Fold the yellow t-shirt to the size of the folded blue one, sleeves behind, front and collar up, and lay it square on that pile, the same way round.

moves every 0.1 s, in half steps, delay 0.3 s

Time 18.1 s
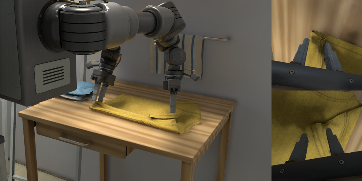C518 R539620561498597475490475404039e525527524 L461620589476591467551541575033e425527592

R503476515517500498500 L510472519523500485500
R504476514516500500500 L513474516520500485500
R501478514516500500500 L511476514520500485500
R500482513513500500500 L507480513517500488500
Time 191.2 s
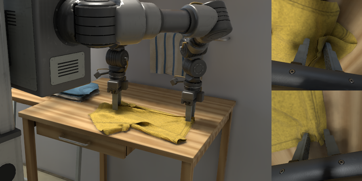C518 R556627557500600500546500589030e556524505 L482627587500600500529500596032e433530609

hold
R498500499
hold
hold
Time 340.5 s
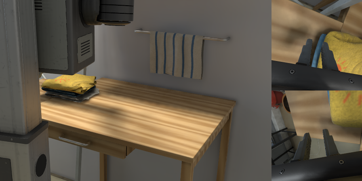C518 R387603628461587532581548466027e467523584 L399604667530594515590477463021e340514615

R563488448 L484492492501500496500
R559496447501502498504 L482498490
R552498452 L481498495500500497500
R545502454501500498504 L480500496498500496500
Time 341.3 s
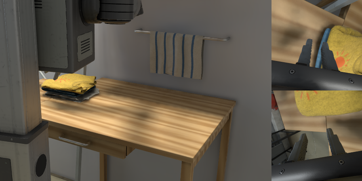C518 R409599608463586536581549467042e493519586 L391601664535592516589472463021e328512612

R539504455e529498496 L481500495496502499500e488500496
R540504458501500498505e528502494 L483500496497502497500e490496497
R539502462e528498494 L487496497497500497500
R540506460500502497504e526502493 L488502496496500499500
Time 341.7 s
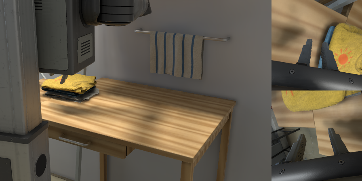C518 R418600598463586536581549467049e501519585 L387602664536592514588470464021e325512611

R539510462e526506493 L488504496496502499500e496504499
R539508465501500498504e526504493 L490502497496502499500
R539514465e525508495 L489506494
R539510468500500497504e523506493 L490502497496500499500e497500497
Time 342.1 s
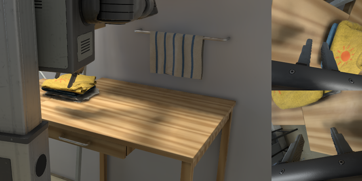C518 R426600590464586536581548466058e507519583 L384601663538592511588468464021e323511610

R538508469e523506493 L491502495496502499500
R533508472e522506492 L494500498496502499500
R522510482e515508494 L495504496
R508500494e504500498
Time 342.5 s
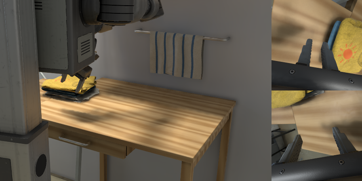C518 R435602583465586537581547466066e512521582 L382602662539592508587467464021e322513610

Re498500499
hold
hold
hold
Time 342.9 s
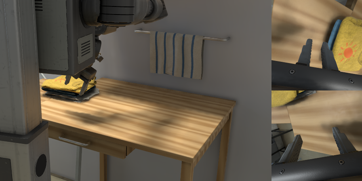C518 R439604579465586537582547466066e515522581 L381603662539592506587466464021e322513610

R496504505501502498500 L511502512503500500505
R491506508501502496500 L518504525506498502511
R486506511499500494500 L523504532506498502500
R487506513499500494500 L525504533506498502517
R487506513499502494500 L526506534507498503500
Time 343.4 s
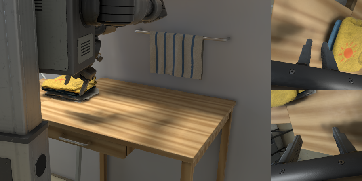C518 R438604580466586537582547466066e514522581 L382603662539592507587466464021e322513610

R484506513499502494503 L526506534507498503507
R481506513499500494500 L528506533507498503500
R482508516499500494500 L528508533507498503508
R482508519499502494500 L529508531507498503500
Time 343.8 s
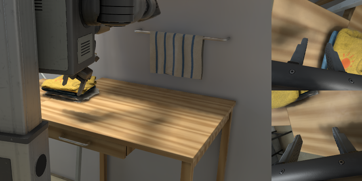C518 R435606582470588537583543465066e508520583 L387604670537592511588469463039e330514613

R479508519498502493500 L533508529507500503509
R475508521498500490500 L541510523506500505500
R474508523498500490500 L547512518506498505510
R474508525498500490500 L556512510508498506500
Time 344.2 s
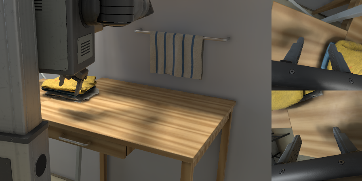C518 R432607586474589537585539464069e501520584 L393605676534592516589473463054e339516615

R476508527495500491500 L562510504508498506510
R474508528495500491500 L565512499506500505500
R476506527498500490500 L563514495506500505507
R477506525498500490500 L557514490506500505500
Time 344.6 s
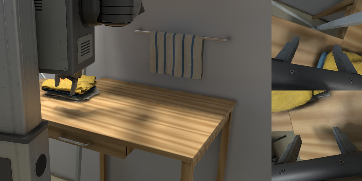C518 R426609591480592535587533463069e492519586 L403608680531593521590478463073e350519616

R478508524496500492500 L553510486503500505503
R480508522496500492500 L547510484502500504500
R482508522496500492500 L547512484502500504504
R485506521498500493500 L542512483499500504500
